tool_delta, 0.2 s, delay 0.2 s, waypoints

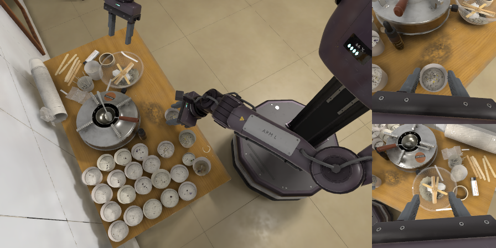R -229 662 609, -27 87 -42, -85 -1 52, 60. L -53 811 384, -65 74 17, 25 0 97, 56. Camera 849, 0 92 39, 100 1 0

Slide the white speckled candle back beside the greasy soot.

R500500500500500500500 L511475499501499500498
